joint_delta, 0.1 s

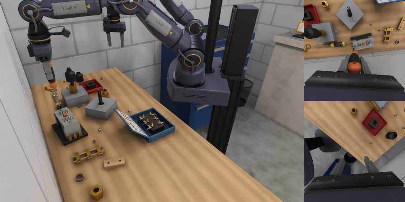R joints -8 46 37 81 -42 79 144, 481 0 1077, 0 0 -100, 100 0 0, 62. L joints 6 47 -37 41 10 87 1, 578 464 1096, 1 0 -100, -52 85 0, 32. Torso joints 578. Base. Camera 68 1092 1425, 16 -83 -53, -98 -19 0

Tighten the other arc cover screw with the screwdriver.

R499500500498500501500500 L515490553516459485235468 B500500500
